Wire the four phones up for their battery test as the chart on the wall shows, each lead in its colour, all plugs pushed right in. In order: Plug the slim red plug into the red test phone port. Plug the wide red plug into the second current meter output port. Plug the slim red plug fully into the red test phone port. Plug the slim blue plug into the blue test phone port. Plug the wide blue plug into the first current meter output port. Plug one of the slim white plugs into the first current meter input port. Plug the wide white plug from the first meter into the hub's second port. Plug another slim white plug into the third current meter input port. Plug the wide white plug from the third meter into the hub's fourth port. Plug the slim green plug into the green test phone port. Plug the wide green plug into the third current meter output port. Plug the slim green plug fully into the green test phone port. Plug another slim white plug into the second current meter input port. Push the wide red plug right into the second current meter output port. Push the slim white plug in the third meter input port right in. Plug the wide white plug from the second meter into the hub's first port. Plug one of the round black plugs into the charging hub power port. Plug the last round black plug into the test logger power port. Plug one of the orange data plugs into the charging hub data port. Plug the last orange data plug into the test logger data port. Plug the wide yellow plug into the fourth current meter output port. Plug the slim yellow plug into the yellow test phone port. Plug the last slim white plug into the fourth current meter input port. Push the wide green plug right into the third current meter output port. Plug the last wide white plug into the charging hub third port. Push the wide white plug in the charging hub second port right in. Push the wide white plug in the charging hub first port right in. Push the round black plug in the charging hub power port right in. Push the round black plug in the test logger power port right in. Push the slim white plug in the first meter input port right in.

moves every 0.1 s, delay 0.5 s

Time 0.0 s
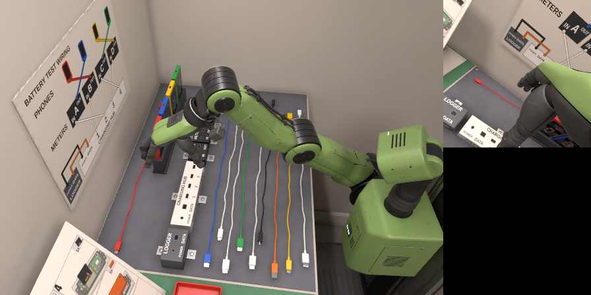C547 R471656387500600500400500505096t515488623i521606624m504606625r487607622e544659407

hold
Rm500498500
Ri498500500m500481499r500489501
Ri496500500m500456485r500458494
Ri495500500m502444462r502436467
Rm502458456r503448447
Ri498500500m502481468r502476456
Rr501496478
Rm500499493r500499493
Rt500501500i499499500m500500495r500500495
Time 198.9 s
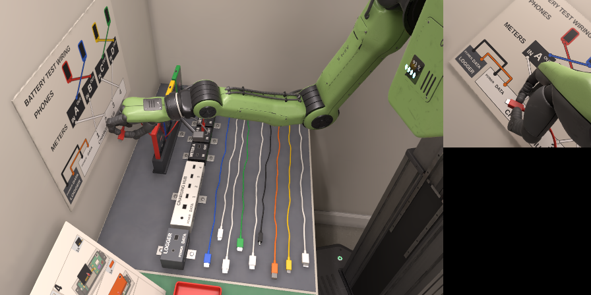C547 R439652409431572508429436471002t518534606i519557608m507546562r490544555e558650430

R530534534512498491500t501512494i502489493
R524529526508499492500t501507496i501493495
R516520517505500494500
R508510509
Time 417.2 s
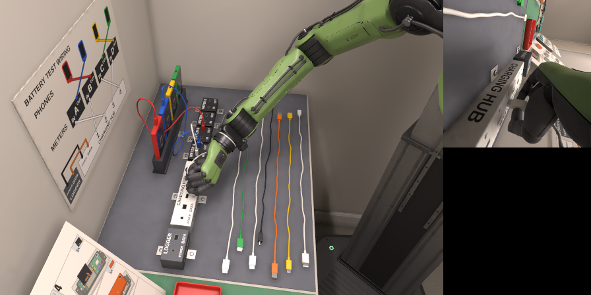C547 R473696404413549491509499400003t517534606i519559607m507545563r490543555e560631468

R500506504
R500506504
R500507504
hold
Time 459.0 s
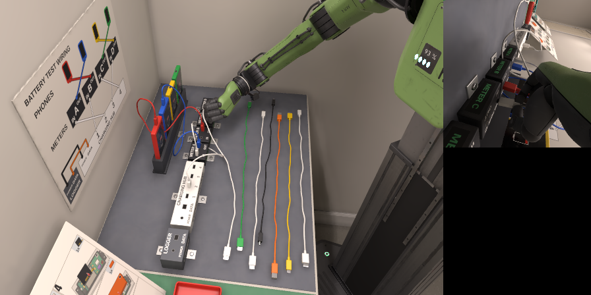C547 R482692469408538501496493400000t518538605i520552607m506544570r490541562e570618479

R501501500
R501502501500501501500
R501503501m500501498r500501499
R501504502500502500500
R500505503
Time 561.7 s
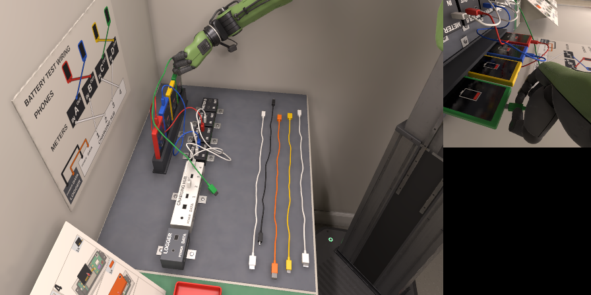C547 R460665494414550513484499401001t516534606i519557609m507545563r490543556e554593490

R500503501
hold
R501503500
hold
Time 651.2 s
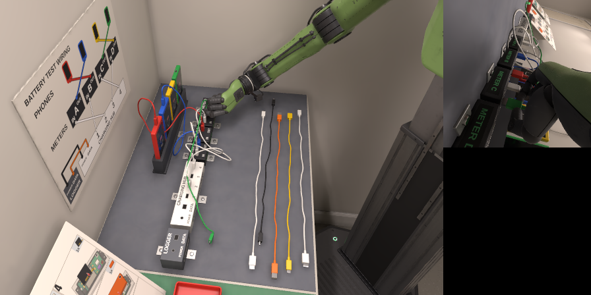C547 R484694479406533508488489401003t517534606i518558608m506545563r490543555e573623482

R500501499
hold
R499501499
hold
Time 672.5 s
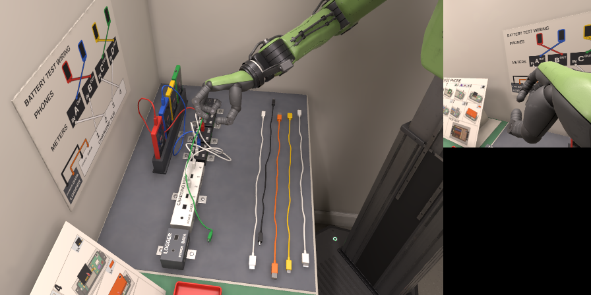C547 R493636398471563428408462505006t518532606i518562608m507544574r490541566e578620487

hold
hold
hold
hold
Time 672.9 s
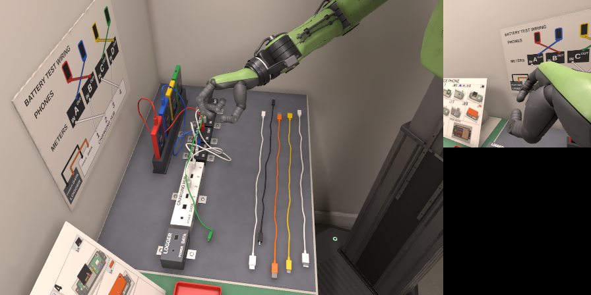C547 R494635397471563428406465507006t518532606i518562608m507544574r490541566e578620487

B500500503
B500500514
B500500529
B500500544
B500500556
B500500565
R501500499 B500500571
B500500573
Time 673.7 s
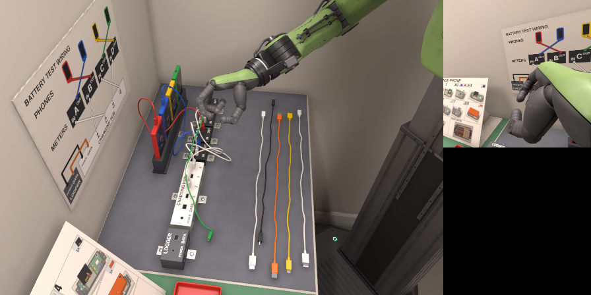C547 R495635396472563427406465506006t518532606i518562608m507544574r490541566e577620487

B500500572
B500500566
B500500558
B500500547
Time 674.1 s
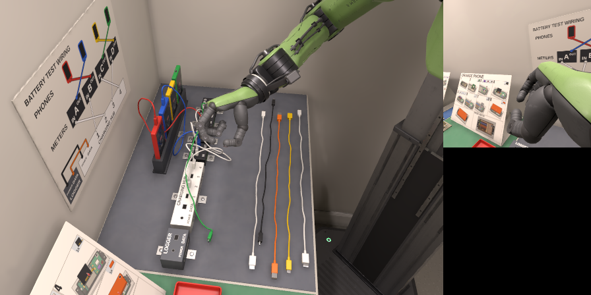C547 R497635376484563424407465491006t518532606i518562608m507544574r490541566e564620478

B500500533
B500500518
hold
R499500501
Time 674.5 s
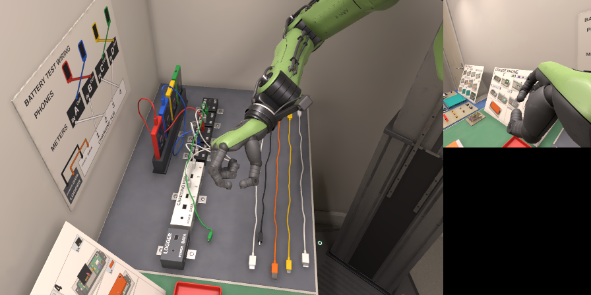C547 R505635349500563422411465472006t518532606i518562608m507544574r490541566e549620464

hold
hold
hold
hold
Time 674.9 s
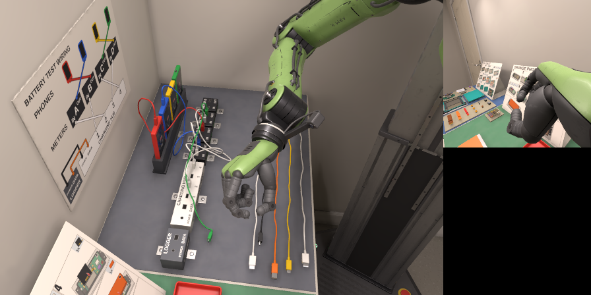C547 R511635337508563423414465462006t518532606i518562608m507544574r490541566e543620456

R500501500
R500504500e500504500
R500509500e500510500
R500514500e499515500
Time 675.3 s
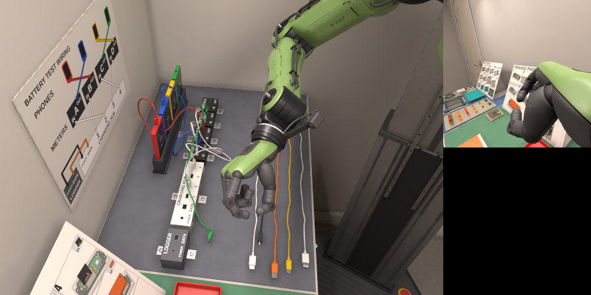C547 R511635337508563423414465462006t518532606i518562608m507544574r490541566e543620456

R500519500e500519500
R500523500e502522500
R501526500e505524499
R501524500e503523500
R500522500e501522500
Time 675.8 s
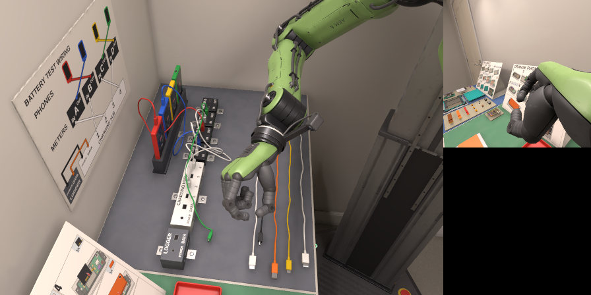C547 R511637337508563423414465462006t518532606i518562608m507544574r490541566e543622456

R500520500e499520500
R500520500e499520500
R500521500e500521500
R500520500e499520500
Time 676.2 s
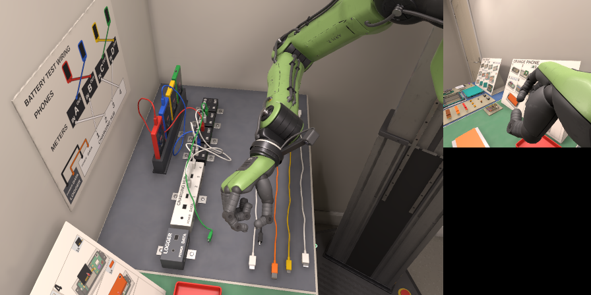C547 R511647337508563423414465462006t518532606i518562608m507544574r490541566e544631456

R500520500e500520500
R500520500e500520500
R500520500e499520500
R500520500e499521500
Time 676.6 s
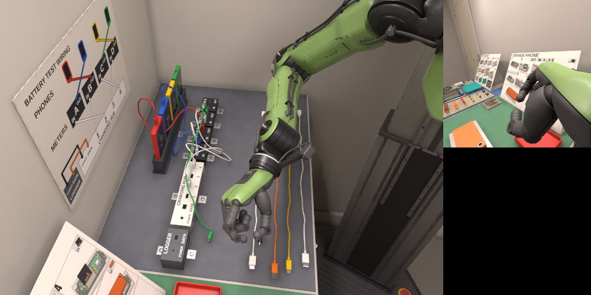C547 R511656337508563423414465462006t518532606i518562608m507544574r490541566e544640456

R500521500e500521500
R500520500e500521500
R501520500e500520500
R501520500e500520500
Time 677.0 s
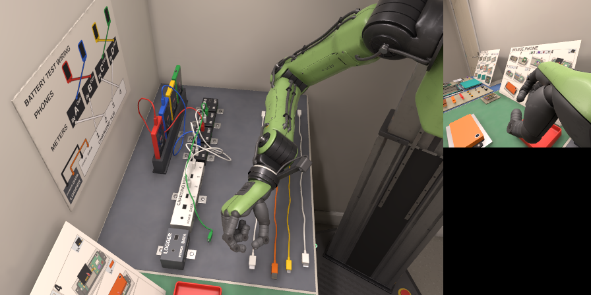C547 R511665337508563423414465462006t518532606i518562608m507544574r490541566e544649456

R500520500e499520500
R500520500e499520500
R500520500e499520500
R500520500e500521500
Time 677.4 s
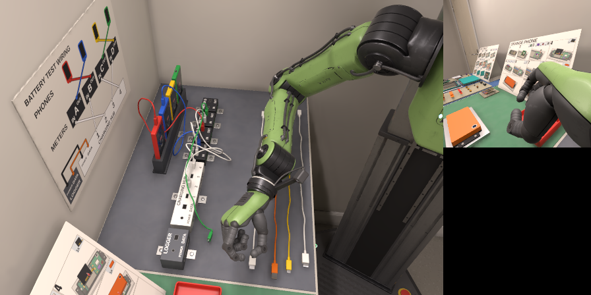C547 R511674337508563423414465462006t518532606i518562608m507544574r490541566e544658456

R500520500e500520500
R500519500e499520500
R500516500e496518501
R500512500e494514501
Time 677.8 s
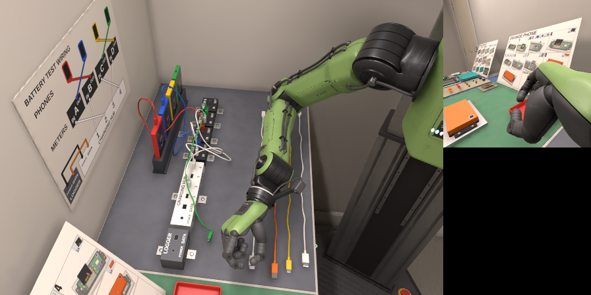C547 R511682337508563423414465462006t518532606i518562608m507544574r490541566e544667456

R500506500e497508501
R501502500e499502500
hold
hold
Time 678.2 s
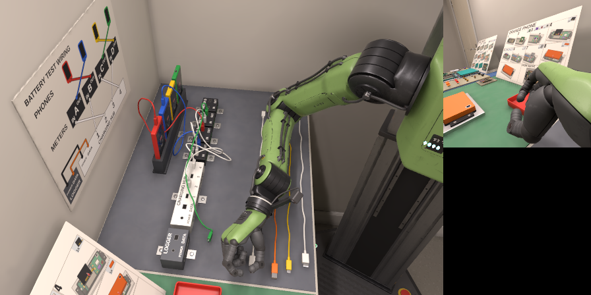C547 R511691337508563423414465462006t518532606i518562608m507544574r490541566e544675456

hold
R504502505502503496500
R508503511504506491500
R507503516506510487500
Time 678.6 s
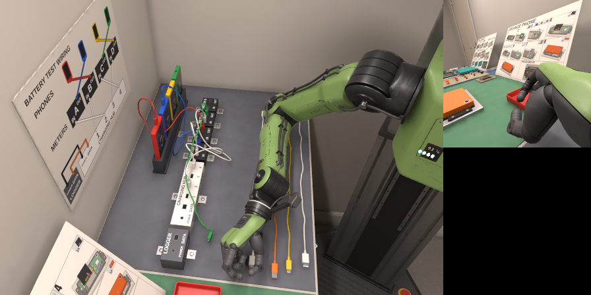C547 R511694337508563423414465462006t518532606i518562608m507544574r490541566e542679456

R501503519507515485500
R492503519507519486500
R485502518507521488500
R479500519507523491500
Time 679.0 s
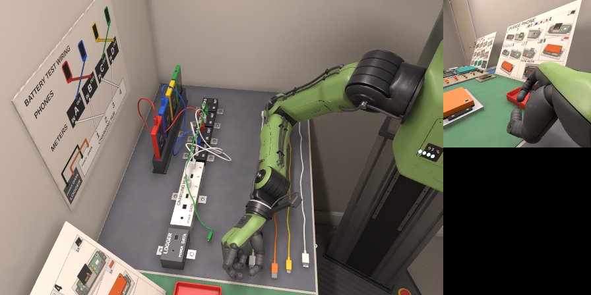C547 R512695338509564423413468463006t518532606i518562608m507544574r490541566e543679456

R475500520507524493500
R472500522507525494500
R472502525508525496500
R473505531511523497500
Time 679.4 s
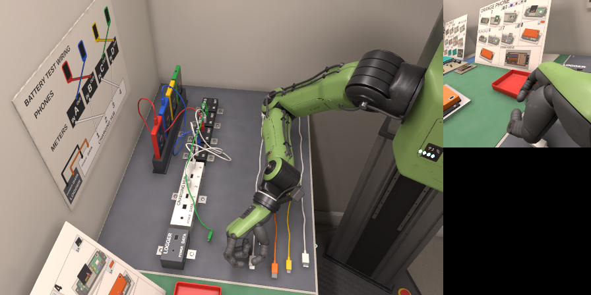C547 R512696346507569428403489480006t518532606i518562608m507544574r490541566e541676459

R477509536514520498500
R485510531513513499500
R493509523510506500500
R497505513506502500500
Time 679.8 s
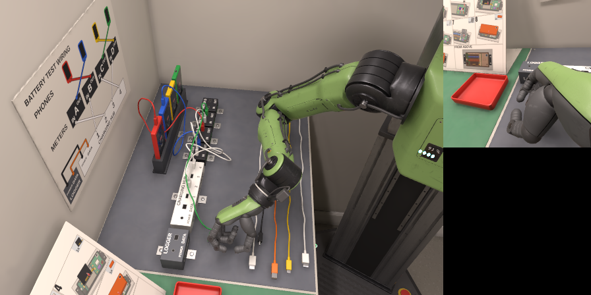C547 R501696355491575435401502515006t518532606i518562608m507544574r490541566e537676455

hold
hold
hold
hold
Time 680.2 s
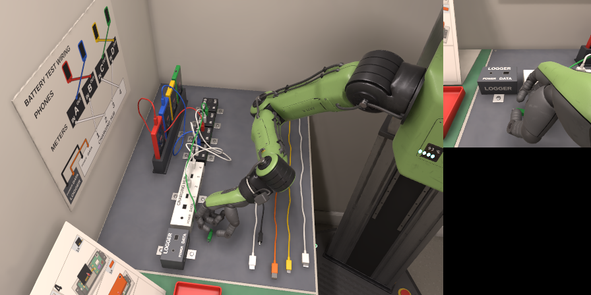C547 R492700368478585453409500542006t518532606i518562608m507544574r490541566e533675453

hold
R500500499
hold
hold
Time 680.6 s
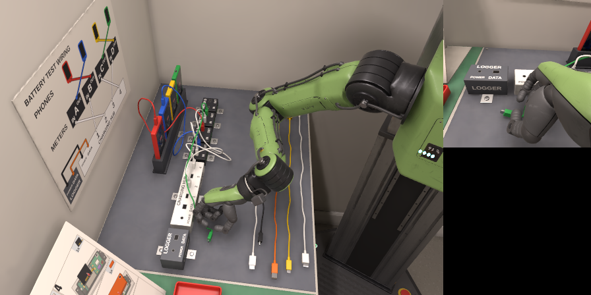C547 R491701372477588458410498543006t518532606i518562608m507544574r490541566e532673454

hold
R499507497500499499500
R497513495500497498500
R498513497
R500510499500498499500
R500508500500498499500
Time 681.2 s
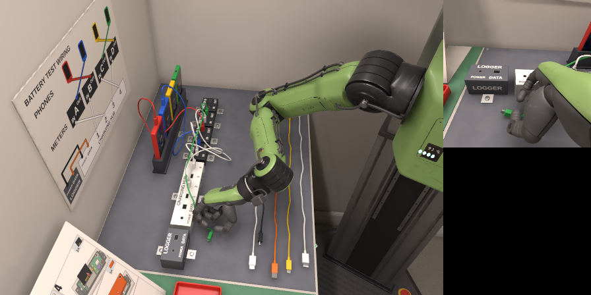C547 R491701372478588458410498543006t518532606i518562608m507544574r490541566e532673454

R500508500
R500506500500499499500
R500506500i499500500
R500505500500499499500
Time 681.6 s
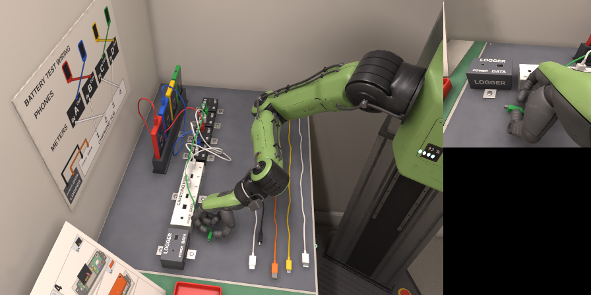C547 R491706370481588457409500540006t518532606i518562608m507544574r490541566e534675454

R500505500
R500503499
Rm499500501
hold
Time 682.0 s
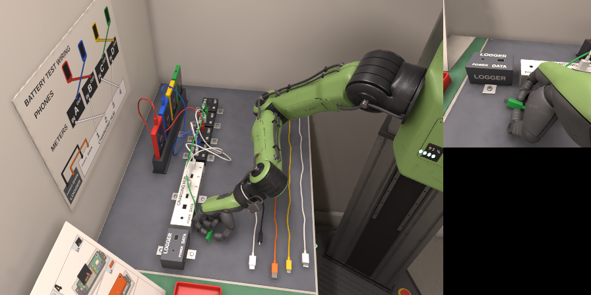C547 R491709370482588457408500539006t518532606i518562608m507544574r490541566e535675454

hold
Ri500501500
Rt500503500i500497500
Rt500505500i501495500
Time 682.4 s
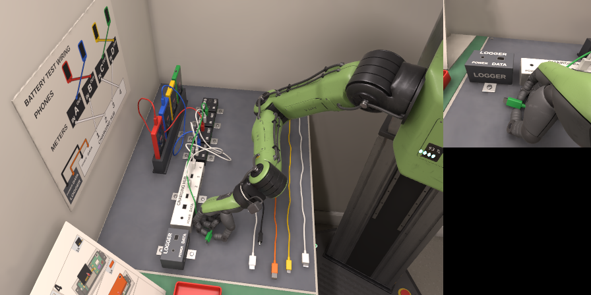C547 R491709371483588457408500538005t518532606i518562608m507544574r490541566e535675455

hold
Ri501495500
Ri499500500
Rt500500499i500497499m500500499
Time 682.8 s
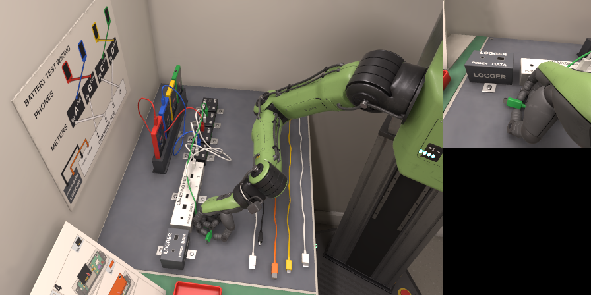C547 R491709371482588457408500538005t518532606i518561608m506543575r490541566e535675455

Rt501507495i502491495m501500497r500500498
Rt502514492i503484491r500500497
Rt502516491i503484490m500500497
Ri502484491m500500497r500500497
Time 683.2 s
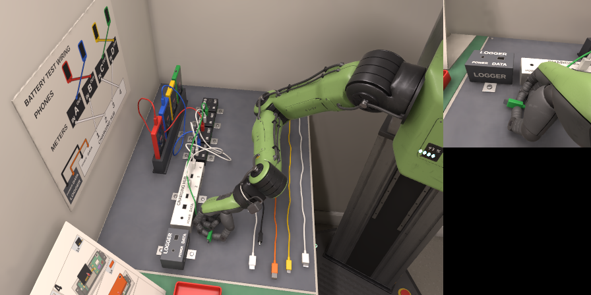C547 R491709371483588457408501538000t518536606i519558608m506544575r490541566e535675455

Ri503484490m500500497r500500497
Rt501516490m500500497
Rm500500497r500501497
R500501500
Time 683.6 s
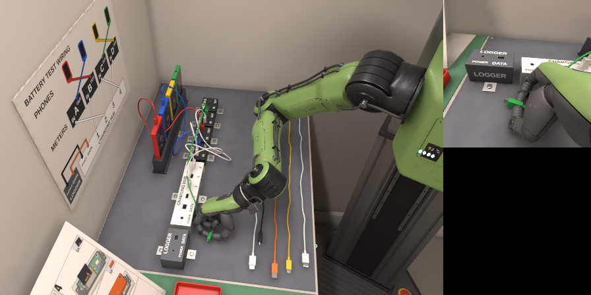C547 R491710370483588457407501538000t518537605i520556607m507544572r490541563e535676455

R501496495498499500500m500500497r500501497
R502489490496498501500
R506483492499495503500t501515491i503485491m500500497r500501498
R510482500505491504500t500511494i502489494m500501497r500501498
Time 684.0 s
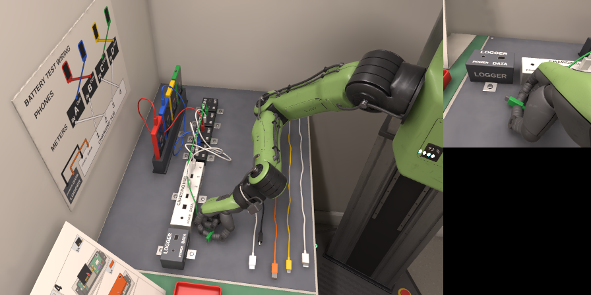C547 R491710370483588457407501538000t519537605i519555606m506544568r490541560e535676455

R510489513512491504500t500507497i502492497
R507498523516493503500t500508496r500501499
R504502529518494503500i500492496
R503501530519495503500
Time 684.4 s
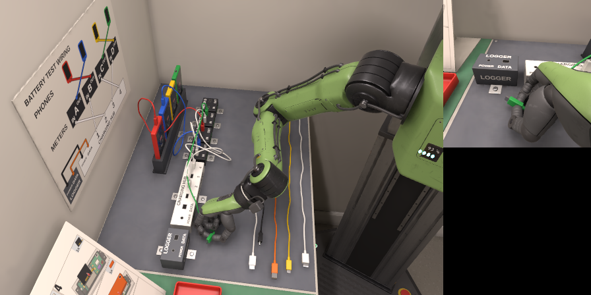C547 R491707368483587454407501536000t519537605i519555607m507544565r490542557e535676454

R501498530519496503500
R500496528519496503500t501510495i501491495
R499495522515497503500t501509495i501491495
R498495515510499502500
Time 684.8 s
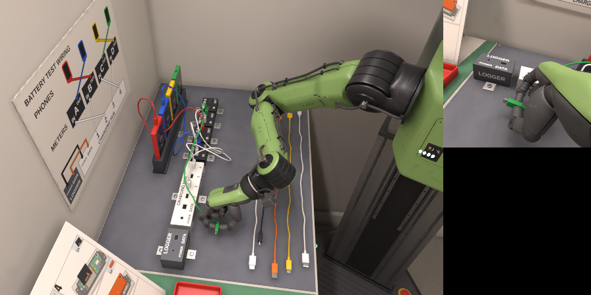C547 R495703375483593468403490524000t518537606i521555608m507545562r490543555e532670458

R499497507506500501500
R500499502
hold
hold
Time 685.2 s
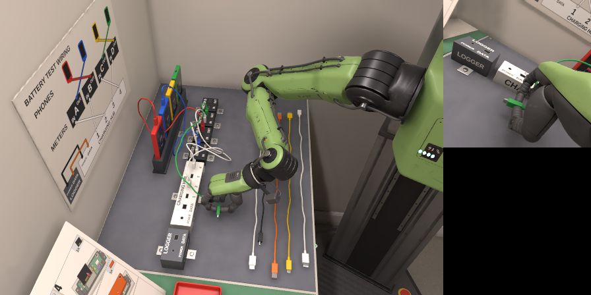C547 R495703388479598493403480513000t518537606i521555608m507545562r490543555e526659462

hold
R500498500
R500494500e500493500
R500489500e500487500
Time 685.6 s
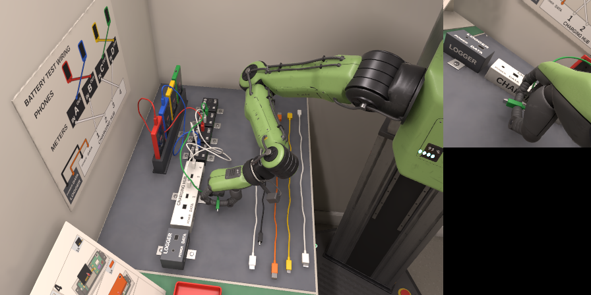C547 R495702391478597500403478511000t518537606i521555608m507545562r490543555e524657463

R500485500e500483501
R500481500e500481500
R500477500e499478500
R500474500e498476500
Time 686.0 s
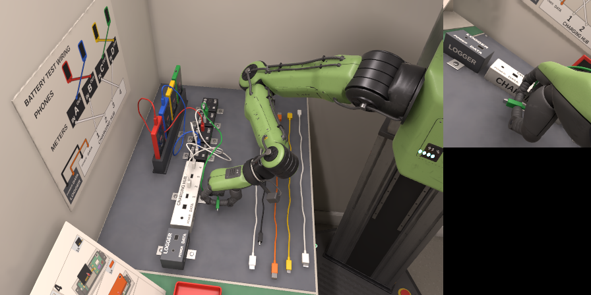C547 R495701391477597500403478511000t518537606i521555608m507545562r490543555e524656463

R500471500e497475499
R500472500e498476499
R500475500e499477500
R500477500e499477500
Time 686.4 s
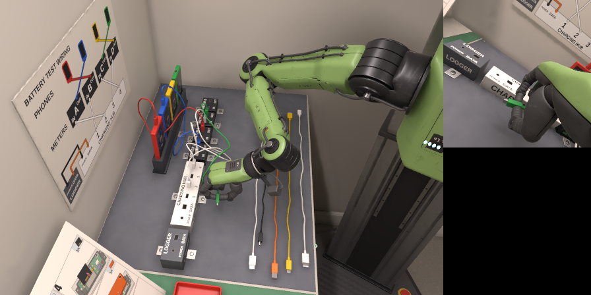C547 R495694391478597500403478511000t518537606i521555608m507545562r490543555e524650463

R499477500e499477500
R499477501e499476500
R500476501e499476500
R500475500e499476500
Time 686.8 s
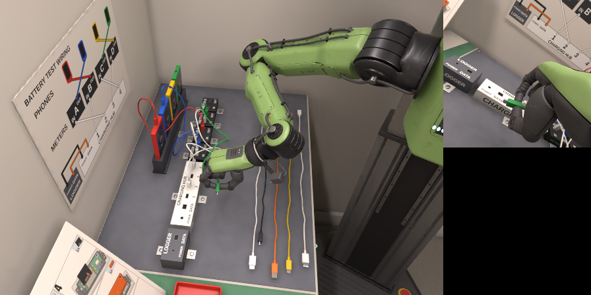C547 R495682391477597500403477511000t518537606i521555608m507545562r490543555e524640462

R500476500e499477500
R500476500e499477500
R499477501e499476500
R499477500e499476500
